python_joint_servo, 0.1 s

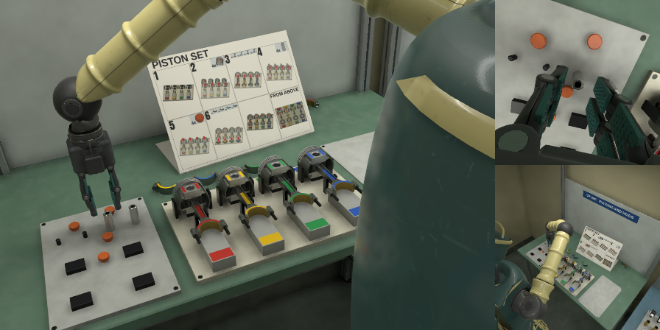R joints 114 -9 42 76 -45 -53 70, 781 208 81, 0 0 -100, -20 -98 0, 36. Torso joints 741. Base. Camera -108 410 675, 72 -46 -52, -56 -82 -5
arm.servo_j([1.987, -0.155, 0.734, 1.320, -0.792, -0.930, 1.224])
arm.gripper.move(0.036)
torso.move(0.741)
base.move(0.000, 0.000, 0.000)

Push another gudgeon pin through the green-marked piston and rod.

arm.servo_j([1.976, -0.159, 0.722, 1.324, -0.798, -0.903, 1.229])
